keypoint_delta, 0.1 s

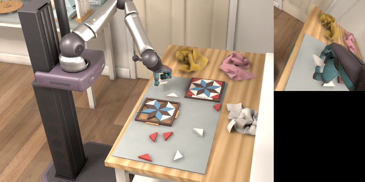R 50 1077 1599, 0 100 0, 54 0 84, 15, tips 17 25 106, 17 66 108, 7 43 69, -10 41 61, -22 40 55. Base. Camera 1123, -4 57 82, 100 7 0

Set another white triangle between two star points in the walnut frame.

R500499441505501502495501497t500501499i501497499m500500500r500500500l500500500
